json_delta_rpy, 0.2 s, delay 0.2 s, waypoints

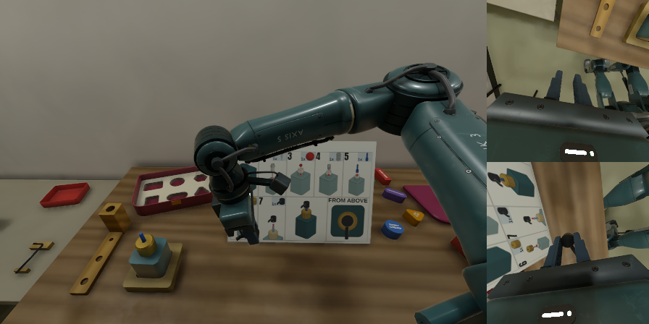R 348 -105 164, -7 -28 -96, -97 26 0, 23. L 349 399 213, 0 -1 -100, -27 -96 1, 22. Base. Head -15 34. Camera 115 -23 512, 80 -21 -57, -26 -97 0

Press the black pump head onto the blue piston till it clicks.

{"right": {"position": {"x": 18.4, "y": 62.8, "z": 7.4}, "rotation": {"roll": 0.0, "pitch": -0.4, "yaw": 17.7}, "grip": 0.00}, "left": {"position": {"x": 0.2, "y": 0.0, "z": -0.1}, "rotation": {"roll": -0.2, "pitch": -0.3, "yaw": 0.2}}, "base": {"forward": -0.4, "left": -0.2, "turn_left": 0.0}}
